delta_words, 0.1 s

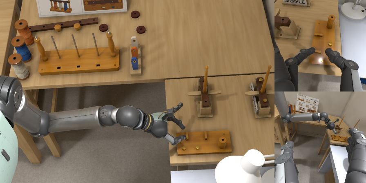R -193 1201 324, 8 20 98, 95 -30 -2, 126, tips 0 -75 145, 23 74 147, 0 74 147, -23 74 147. L 53 1410 741, 79 62 5, 6 1 -100, 23, tips 0 21 145, 23 -101 131, 0 -20 146, -23 -102 129. Camera 1492, -7 83 55, 100 8 0

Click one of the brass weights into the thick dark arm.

R right 0 tipaway 0 L left 8 down 11 near 35 cw 2 tipleft 1 open 1t500501500i500498498m500501500r500500500
